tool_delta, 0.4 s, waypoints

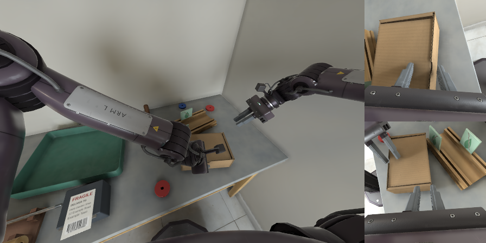R 250 383 384, -65 76 -3, -6 -1 100, 20. L 100 476 253, 44 83 35, 7 35 -93, 48. Base. Camera 553, 0 71 71, 100 0 0

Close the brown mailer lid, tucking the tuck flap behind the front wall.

R499502500500500500500 L512488476499499500499 B500500500
